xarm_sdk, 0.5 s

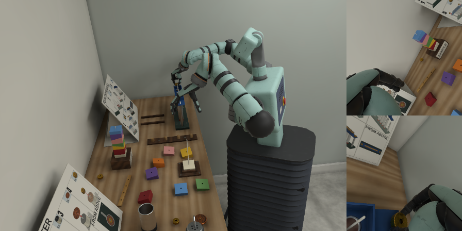R 585 -197 1054, 0 0 -100, 97 -24 0, 10, tips 13 24 104, 12 56 105, 5 38 53. L 247 421 1222, -9 20 -98, -93 -37 1, 81, tips 13 10 103, 18 -89 104, 3 -90 105. Base. Camera -175 1335 1748, 41 -78 -47, -90 -42 -9
right.set_servo_cartesian([585.0, -196.7, 1053.7, -179.7, -0.2, 76.3])
right.set_gripper_position(107)
right.move_thumb(12.7, 24.2, 104.1)
right.move_index(12.4, 56.4, 104.8)
right.move_middle(5.4, 37.6, 52.9)
left.set_servo_cartesian([247.4, 420.6, 1222.1, 179.4, 12.4, -68.6])
left.set_gripper_position(850)
left.move_thumb(12.7, 10.3, 103.3)
left.move_index(17.8, -89.0, 104.3)
left.move_middle(3.4, -89.5, 105.2)
base.move(0.0, 0.0, 0.0)

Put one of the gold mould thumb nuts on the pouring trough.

right.set_servo_cartesian([585.3, -196.4, 1053.0, -179.8, 0.4, 22.4])
right.set_gripper_position(0)
right.move_thumb(14.6, 39.8, 99.2)
right.move_index(14.5, 41.0, 100.0)
right.move_middle(5.4, 37.2, 53.2)
left.set_servo_cartesian([247.4, 420.9, 1222.0, 179.4, 12.3, -68.6])
